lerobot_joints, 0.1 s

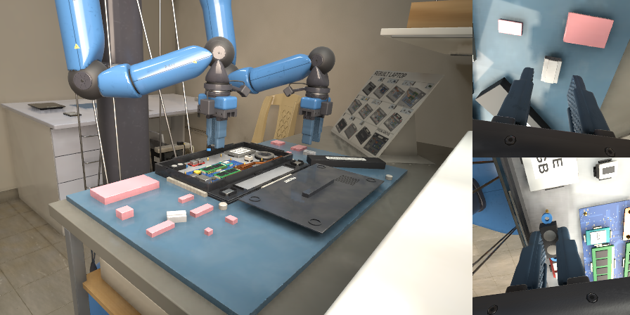R joints -43 -3 114 0 -111 133, 316 9 65, 0 0 -100, 100 1 0, 17. L joints 9 4 105 0 -109 -10, 451 277 61, 0 0 -100, 1 100 0, 40. Torso joints 751. Base. Camera 879 -573 277, -62 73 -30, 75 66 5
{"right_j1.pos": -43.5, "right_j2.pos": -3.4, "right_j3.pos": 114.1, "right_j4.pos": 0.3, "right_j5.pos": -110.7, "right_j6.pos": 133.1, "right_grip.pos": 18, "left_j1.pos": 9.4, "left_j2.pos": 4.2, "left_j3.pos": 104.8, "left_j4.pos": 0.0, "left_j5.pos": -109.0, "left_j6.pos": -10.0, "left_grip.pos": 42, "t1.pos": 750.7, "forward.pos": 0.0, "left.pos": 0.0, "turn_left.pos": 0.0}

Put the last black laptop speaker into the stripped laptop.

{"right_j1.pos": -43.6, "right_j2.pos": -3.7, "right_j3.pos": 113.5, "right_j4.pos": 0.3, "right_j5.pos": -109.9, "right_j6.pos": 133.2, "right_grip.pos": 0, "left_j1.pos": 9.3, "left_j2.pos": 4.1, "left_j3.pos": 103.7, "left_j4.pos": 0.0, "left_j5.pos": -107.8, "left_j6.pos": -9.9, "left_grip.pos": 34, "t1.pos": 750.6, "forward.pos": -0.1, "left.pos": 0.1, "turn_left.pos": 0.0}
